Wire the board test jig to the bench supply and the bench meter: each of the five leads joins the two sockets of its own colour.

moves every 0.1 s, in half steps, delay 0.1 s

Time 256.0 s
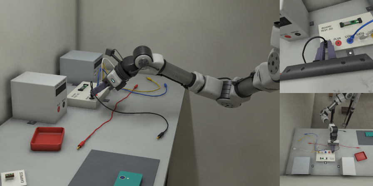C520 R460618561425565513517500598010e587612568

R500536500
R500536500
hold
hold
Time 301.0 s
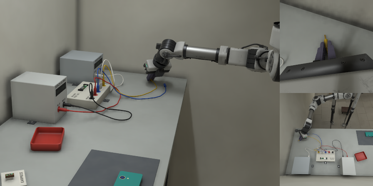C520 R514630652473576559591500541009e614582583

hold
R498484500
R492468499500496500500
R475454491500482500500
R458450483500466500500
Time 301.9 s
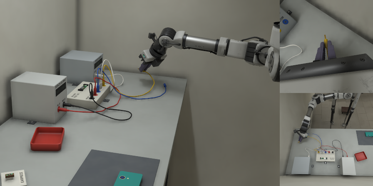C520 R503618647457577548574500567009e612576585

R412502459500448500500
R415510464500448500500
R422516469500450502500
R431516476500456502500
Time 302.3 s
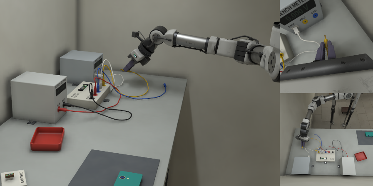C520 R484617639442577528543500590009e600576584

R448516484500466500500
R465512490500478500500
R483506496500488500500
hold
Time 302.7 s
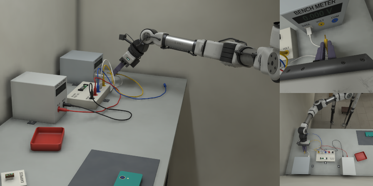C520 R472620635436576512519500598009e588578582

R500500500
hold
R498500500
R486500502
R474498505
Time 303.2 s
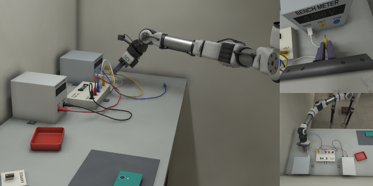C520 R472621635436576511517500599009e587578582

R470500506
R474500505
R478500503
R482500502
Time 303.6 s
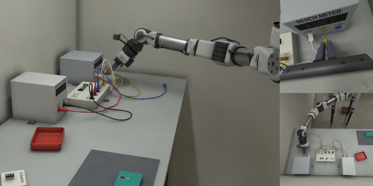C520 R466621636436576511517500599009e580577580

R484500502
R486500504
R480500504
R476500505
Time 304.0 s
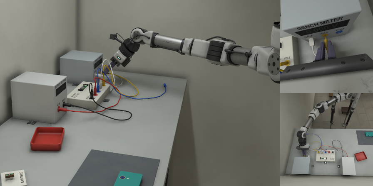C520 R463621636436576511517500599009e575576579

R474500505
R472500505
hold
R484500504
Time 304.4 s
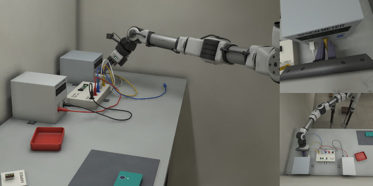C520 R459621637437577510517501599009e568575576

hold
hold
R492500503
R498500502502500504513
hold
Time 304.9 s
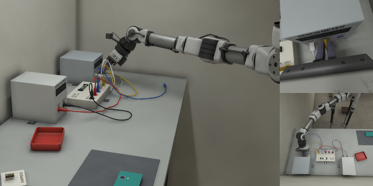C520 R459620637437577510517501599009e568575576

R498500500
hold
R502500502
R510484499
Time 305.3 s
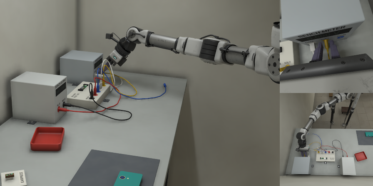C520 R459621637437577511517500599022e568575576

R520468496500502502500
R536458496500510500500
R550458494500518500500
R562464492500534500500
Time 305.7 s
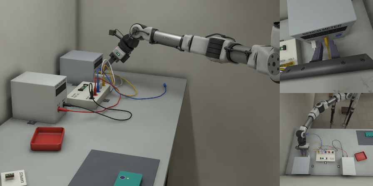C520 R463615636437576513520500598022e576573580

R573472489500548500508e597484522
R585482483498554500500e595482516
R595486482498554500500
R602494481498554498500
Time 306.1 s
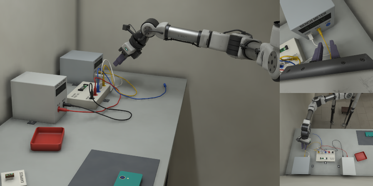C520 R479609634444576531549500587022e597570585

R606496479498552498500
R606502477498552500500
R604508479498556500500
R600516479498556498500
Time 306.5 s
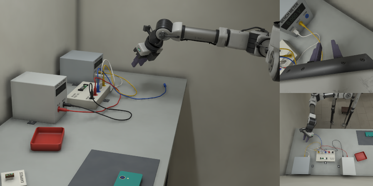C520 R501608629460577550578501563030e614567585

R598524480498556498500
R592532478498554498500
R582534482498550498500
R563530486498540498500
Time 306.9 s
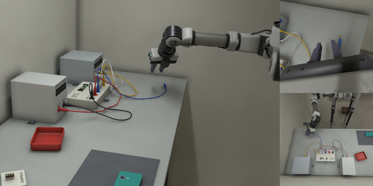C520 R522613625482577561596501527030e623569584

R541524491498528498500
R519512494
R506504499500504498500
hold
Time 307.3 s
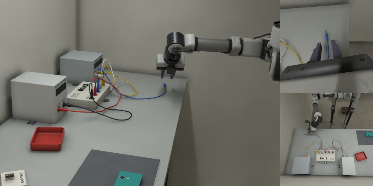C520 R532617623496578562600501506030e625572583

hold
R500512512
R499524526
R500536536
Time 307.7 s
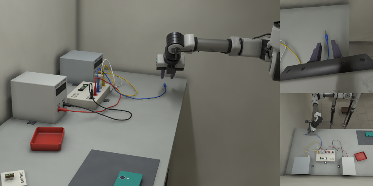C520 R532618624496578562600500506030e624572583

R499540540
R500538532
R499532520
R499522508
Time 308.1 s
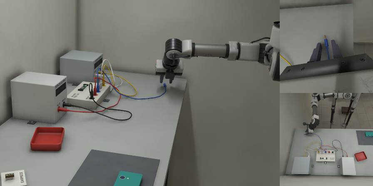C520 R532626631497578562600500506030e623575583

R500516502
hold
hold
R500500500
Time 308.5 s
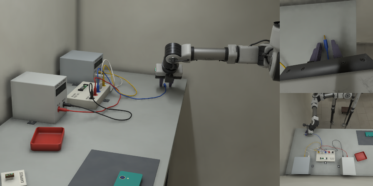C520 R532630633496578562600500506030e623577583

R500500500500500500470
hold
hold
hold
hold
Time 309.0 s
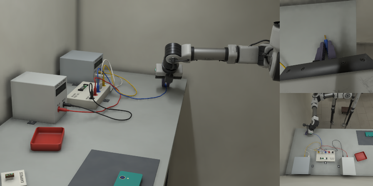C520 R532630633496578562600500506010e623577583

hold
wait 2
R496484500
R490468501500496500500
R475458507501482496500
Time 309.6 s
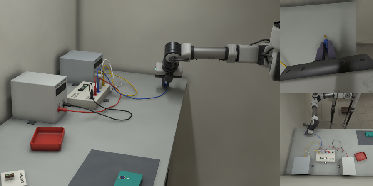C520 R531628633496578562600500506010e623577583

R459456511505466493500
R447460515507454493500
R439468516507450493500
R432476517507450491500
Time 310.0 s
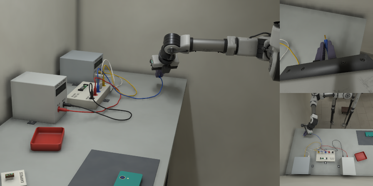C520 R522619635483576562595495532010e621571584

R421484516509450491500
R414490519509448493500
R408494520507448493500
R410500519507450493500
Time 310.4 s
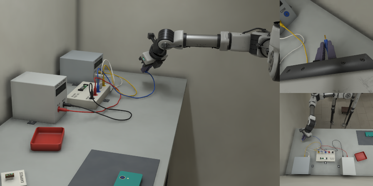C520 R505616639465574557576486564010e615567585

R413504517509450491500
R418510518509450491500
R422512518507450493500
R430518517507452493500
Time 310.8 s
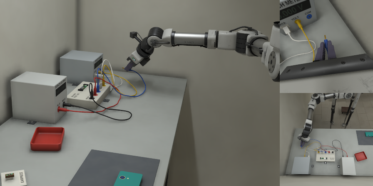C520 R486617643451574546547478586010e602566585

R439518516507456493500
R455516512505466493500
R471512508503478496500
R484506504502490498500
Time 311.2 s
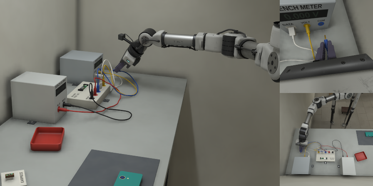C520 R474620646443575534520473594010e589570584

hold
hold
R502500500
hold
hold
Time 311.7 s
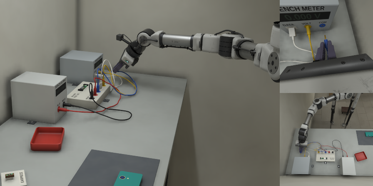C520 R473621646442575533517472594010e586570583

R486502502500498500500
R472502503
R470502502
R476500503
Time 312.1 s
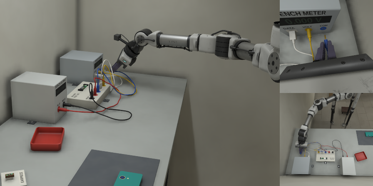C520 R470621647442575532516472595010e582571582

R480500502
R482500502
R482500502
R484500504
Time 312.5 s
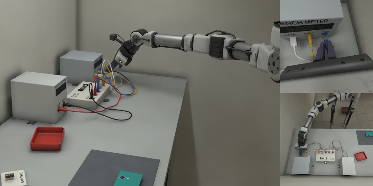C520 R465621647442575532516472595010e576571580

R480500504
R470500506
R464500504
R472500503
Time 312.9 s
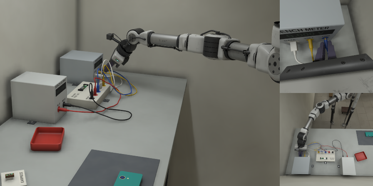C520 R463621648442575532516472595010e570571578

R472502505
hold
hold
R490502501
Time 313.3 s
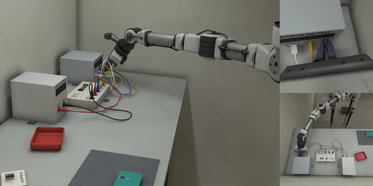C520 R461621648443576532516473595010e566571576

R496502500502500504512
R498502500
hold
hold
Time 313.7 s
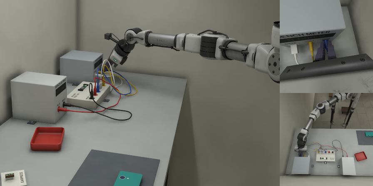C520 R460621648443575532517472595017e568571577

hold
hold
R502496500
R508486497
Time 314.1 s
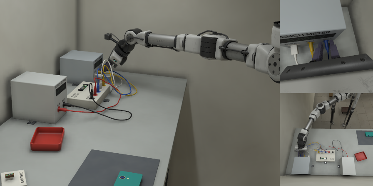C520 R460621648442575532517472595022e568571577

R515474494500500502538
R523460491
R531452490
R543442491
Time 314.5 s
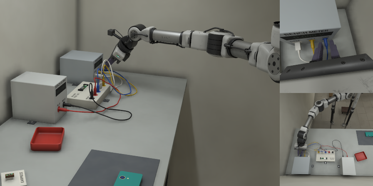C520 R464614647442574533517472594023e574568580

R555436491
R564430492
R565430492
R562434492
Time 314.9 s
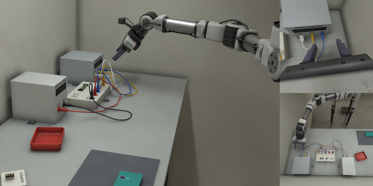C520 R476601645442574533517472594060e589561584

R554440493
R540456495
R526470497
R512486499
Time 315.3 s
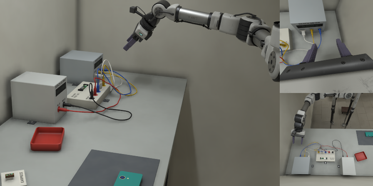C520 R487590643442575532517472594060e601555585

hold
hold
hold
R500500500
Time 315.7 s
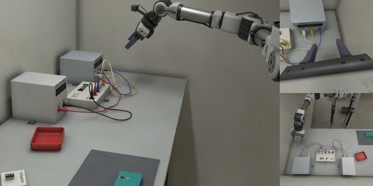C520 R487588643442575532517472595060e603554585

hold
hold
hold
hold
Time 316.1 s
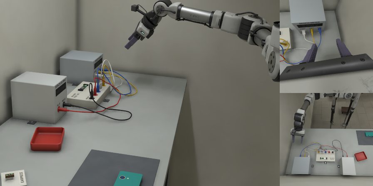C520 R487588643442575532517472595060e603554585

done
